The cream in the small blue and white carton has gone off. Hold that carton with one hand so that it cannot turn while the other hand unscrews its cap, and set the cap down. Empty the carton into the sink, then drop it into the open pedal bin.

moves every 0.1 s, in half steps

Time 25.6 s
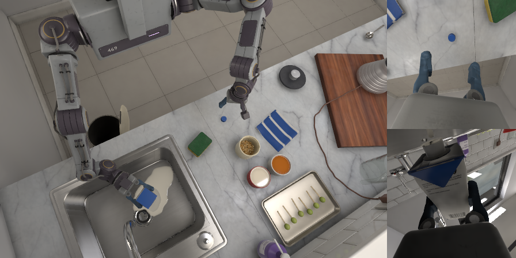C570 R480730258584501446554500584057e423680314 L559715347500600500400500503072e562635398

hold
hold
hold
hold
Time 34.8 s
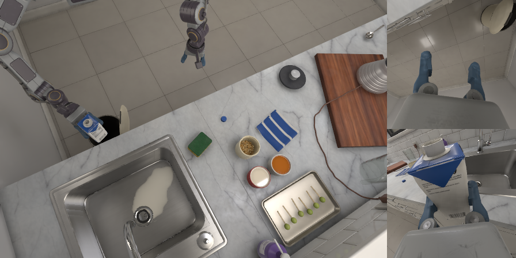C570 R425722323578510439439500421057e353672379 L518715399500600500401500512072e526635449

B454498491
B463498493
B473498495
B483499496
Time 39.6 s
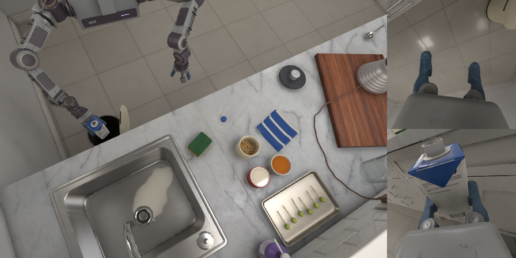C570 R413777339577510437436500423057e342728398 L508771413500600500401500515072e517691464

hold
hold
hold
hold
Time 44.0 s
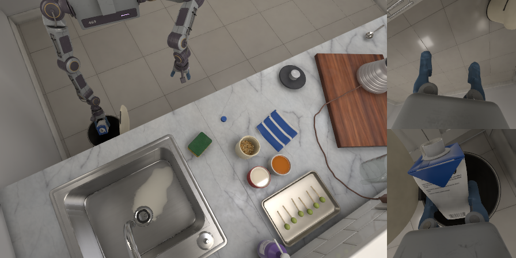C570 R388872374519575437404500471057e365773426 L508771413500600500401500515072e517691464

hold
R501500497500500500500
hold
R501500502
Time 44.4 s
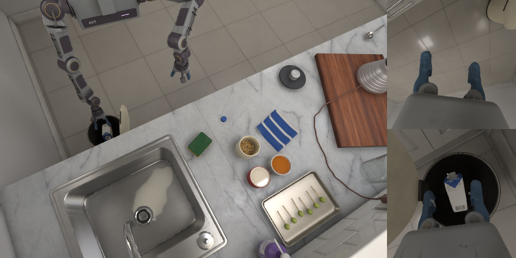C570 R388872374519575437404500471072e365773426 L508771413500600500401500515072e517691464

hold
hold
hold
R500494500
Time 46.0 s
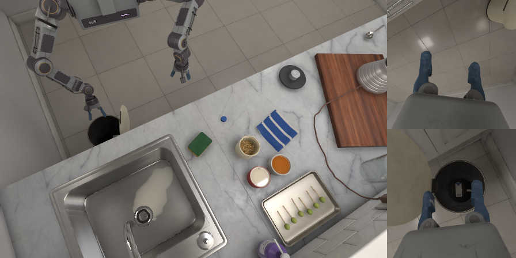C570 R386847380519575437404500471072e343753408 L508771413500600500401500515072e517691464

hold
hold
hold
hold
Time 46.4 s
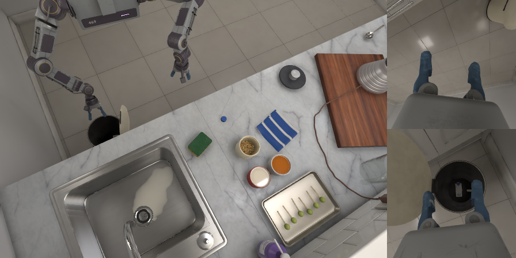C570 R386847380519575437404500471072e343753408 L508771413500600500401500515072e517691464

hold
hold
hold
hold
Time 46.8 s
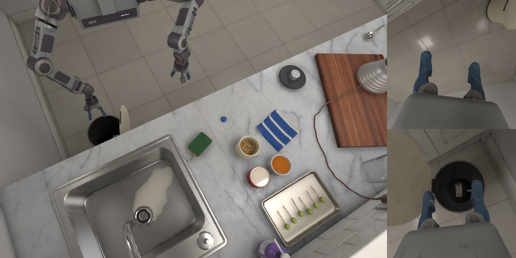C570 R386847380519575437404500471072e343753408 L508771413500600500401500515072e517691464

hold
hold
hold
hold
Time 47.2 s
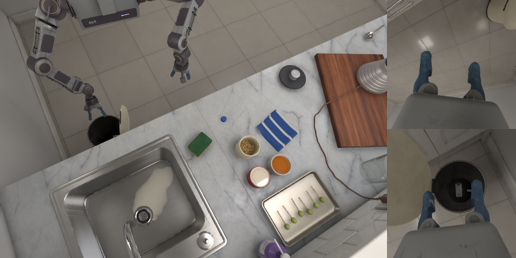C570 R386847380519575437404500471072e343753408 L508771413500600500401500515072e517691464

done
